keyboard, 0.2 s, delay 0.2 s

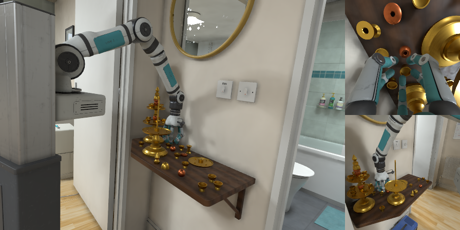R 27 333 1136, -2 100 -5, -88 0 47, 41, tips 0 -29 147, 27 -9 147, 17 23 146, -17 23 147, -27 -9 147. Base. Camera 384, 1 16 99, 100 -9 0

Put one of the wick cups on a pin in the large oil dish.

> a4 f2 w3 q1
